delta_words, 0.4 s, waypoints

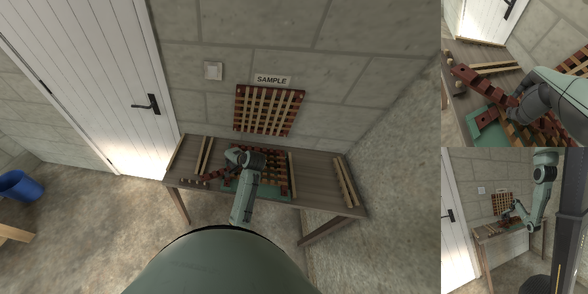R 51 707 474, -3 100 6, -37 -6 93, 12, tips 19 35 148, 20 79 149, 9 54 76, -13 52 68. Base. Head 1 49. Camera 796, 0 76 66, 100 0 0

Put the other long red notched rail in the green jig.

R right 88 down 2 near 58 cw 22 close 12t501515496i502487496m500499501r500500500 B500500499 E500505
